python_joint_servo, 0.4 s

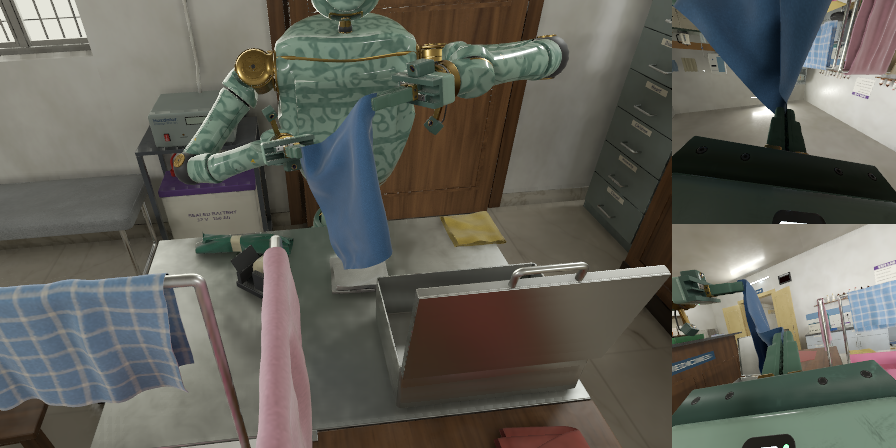R joints 42 40 -50 136 -27 -56 91, 511 -107 347, 87 33 37, 35 -94 1, 2. L joints 119 42 -96 97 140 -11 141, 605 32 481, 50 -87 -4, 86 49 17, 2. Torso joints 292. Base. Camera 1332 -43 769, -81 0 -59, 2 100 -3
right.servo_j([0.728, 0.705, -0.881, 2.376, -0.463, -0.982, 1.587])
right.gripper.move(0.002)
left.servo_j([2.079, 0.735, -1.673, 1.696, 2.441, -0.191, 2.469])
left.gripper.move(0.002)
torso.move(0.292)
base.move(0.000, 0.000, 0.000)

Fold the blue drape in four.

right.servo_j([0.729, 0.707, -0.882, 2.374, -0.464, -0.980, 1.587])
right.gripper.move(0.003)
left.servo_j([2.073, 0.734, -1.665, 1.693, 2.444, -0.197, 2.468])
left.gripper.move(0.003)
